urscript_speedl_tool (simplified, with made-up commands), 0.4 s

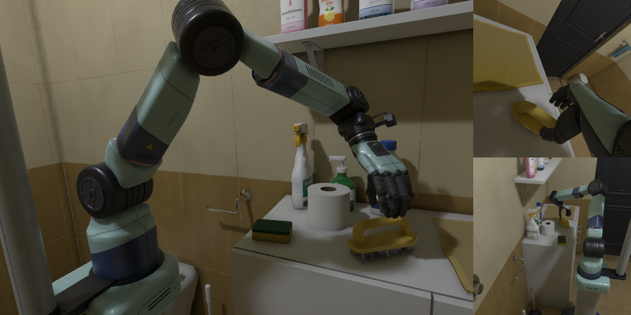R 303 236 564, 0 100 0, 29 0 -96, 54, tips 15 12 125, 21 81 125, 4 81 125, -12 82 122, -28 84 109. Camera 1148, -1 20 98, 100 6 0

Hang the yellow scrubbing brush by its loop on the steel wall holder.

speedl(in_tool([-0.004, 0.001, 0.043, 0.00, 0.00, 0.00]), a=5)
rq_move(137)
set_thumb([0.000, 0.014, 0.000])
set_index([0.000, -0.013, 0.000])
set_middle([0.000, -0.012, 0.000])
set_ring([0.000, -0.012, 0.000])
set_little([0.000, -0.015, 0.000])
